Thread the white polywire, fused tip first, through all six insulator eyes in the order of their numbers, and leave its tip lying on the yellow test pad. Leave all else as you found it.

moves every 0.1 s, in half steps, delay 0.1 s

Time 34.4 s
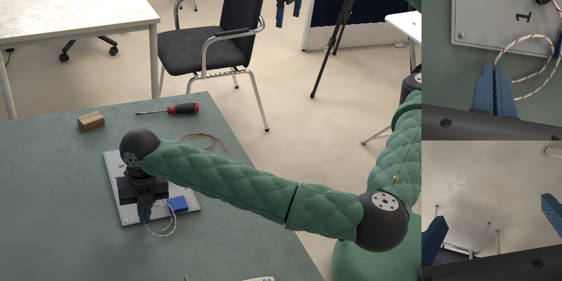C537 R575685676500600500440500420110e669648759 L469723466500600500597500523001e589676426

L475510525500520502500
L480514521500518502500
L490512515500514500500
L496508513500508500500
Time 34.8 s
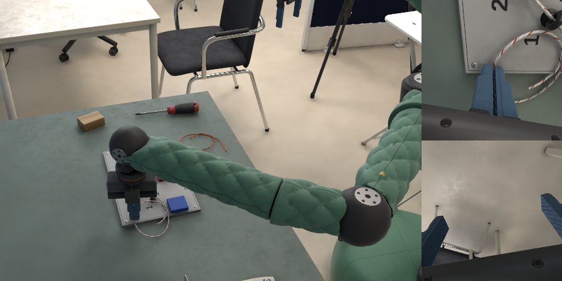C537 R575685676500600500440500420110e669648759 L463725471500600500599500510001e583677430

hold
hold
hold
hold
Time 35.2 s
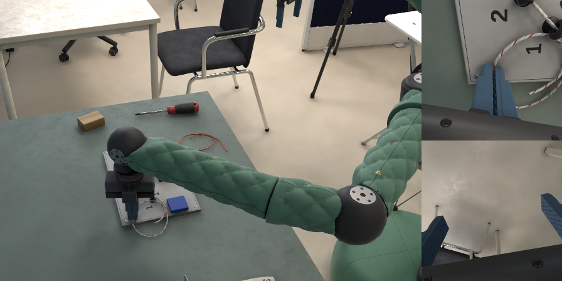C537 R576685676500600500440500420110e670648759 L462727473500600500600500505001e582677431

L502496502500502500500
L502496502500502500523
L502496500
hold
